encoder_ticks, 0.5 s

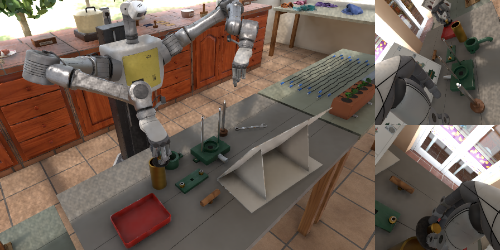R joints 107 73 -109 114 66 -58 78, 690 -300 168, -2 -8 -100, 99 -12 -1, 14, tips 16 35 134, 26 65 135, 6 66 135, -11 47 60. L joints 120 78 -104 112 128 -46 -14, 602 204 265, 0 0 -100, -49 87 0, 17, tips 15 -28 134, 17 -74 136, 7 -47 80, -11 -43 71. Torso joints 596. Base. Camera 1269 -652 765, -63 53 -57, 65 76 -3
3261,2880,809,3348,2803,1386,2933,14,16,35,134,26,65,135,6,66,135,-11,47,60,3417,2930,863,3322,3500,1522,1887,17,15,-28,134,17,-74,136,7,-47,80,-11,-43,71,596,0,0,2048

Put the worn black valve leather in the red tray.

3156,2884,776,3204,2756,1514,2867,0,16,49,130,25,58,133,7,60,132,-11,46,61,3418,2930,864,3321,3501,1520,1887,16,15,-27,134,17,-74,136,7,-46,80,-11,-43,71,595,0,0,2048
